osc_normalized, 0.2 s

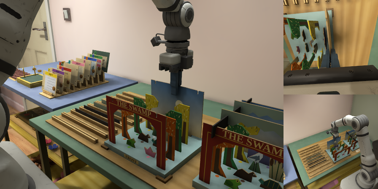R 599 7 164, 1 0 -100, 100 3 1, 2. Base. Camera 21 -421 411, 67 66 -34, 70 -71 -1

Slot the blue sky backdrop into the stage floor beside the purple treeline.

[-0.002, 0.001, -0.022, 0.000, 0.000, 0.000, 0.99, 0.000, 0.000, 0.000]
